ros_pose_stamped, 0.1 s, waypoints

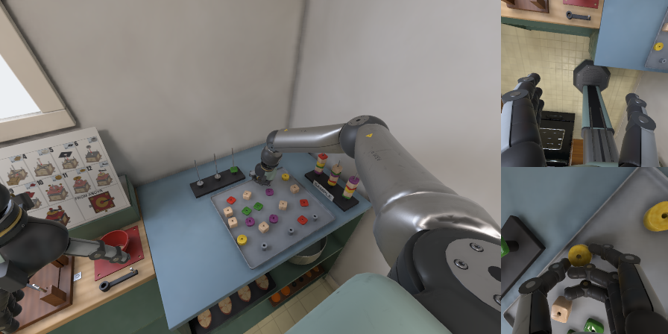R 679 -450 31, 35 -10 -93, -66 -73 -17, 0, tips 0 -30 145, 23 15 147, 0 -15 123, -23 -20 110. L 390 132 365, 0 0 -100, 0 -100 0, 126, tips 0 76 145, 23 -74 147, 0 -74 147, -23 -74 147. Base. Head -32 42. Camera 127 -46 728, 63 -39 -67, -53 -85 0
right_pose: {position: {x: 0.6790, y: -0.4499, z: 0.0308}, orientation: {x: -0.913, y: 0.364, z: -0.184, w: 0.021}}
right_gripper: {position: 0.0000}
right_thumb: {thumb_x: 0.0000, thumb_y: -0.0301, thumb_z: 0.1454}
right_index: {index_x: 0.0230, index_y: 0.0147, index_z: 0.1470}
right_middle: {middle_x: 0.0000, middle_y: -0.0150, middle_z: 0.1231}
right_ring: {ring_x: -0.0230, ring_y: -0.0204, ring_z: 0.1100}
left_pose: {position: {x: 0.3896, y: 0.1323, z: 0.3647}, orientation: {x: -1.000, y: 0.000, z: 0.001, w: 0.000}}
left_gripper: {position: 0.1261}
left_thumb: {thumb_x: 0.0000, thumb_y: 0.0757, thumb_z: 0.1449}
left_index: {index_x: 0.0230, index_y: -0.0740, index_z: 0.1466}
left_middle: {middle_x: 0.0000, middle_y: -0.0740, middle_z: 0.1466}
left_ring: {ring_x: -0.0230, ring_y: -0.0740, ring_z: 0.1466}
base: {forward: 0.0000, left: 0.0000, turn_left: 0.000}
head: {pan: -0.554, tilt: 0.728}

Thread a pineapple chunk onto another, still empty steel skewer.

right_pose: {position: {x: 0.7130, y: -0.3710, z: 0.1159}, orientation: {x: -0.912, y: 0.366, z: -0.186, w: 0.022}}
right_gripper: {position: 0.0002}
right_thumb: {thumb_x: 0.0000, thumb_y: -0.0281, thumb_z: 0.1451}
right_index: {index_x: 0.0230, index_y: 0.0116, index_z: 0.1460}
right_middle: {middle_x: 0.0000, middle_y: -0.0152, middle_z: 0.1229}
right_ring: {ring_x: -0.0230, ring_y: -0.0203, ring_z: 0.1103}
left_pose: {position: {x: 0.3890, y: 0.1321, z: 0.3649}, orientation: {x: -1.000, y: 0.000, z: 0.000, w: 0.000}}
base: {forward: -0.0002, left: 0.0001, turn_left: 0.000}
head: {pan: -0.544, tilt: 0.733}
